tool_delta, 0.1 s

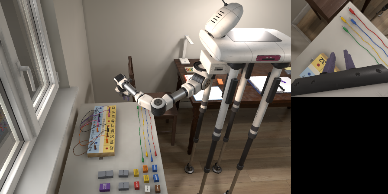R -125 998 1434, 15 94 32, 89 1 -45, 26. Base. Camera 1907, 1 56 83, 100 -2 0

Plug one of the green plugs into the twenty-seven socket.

R530523534511524478500
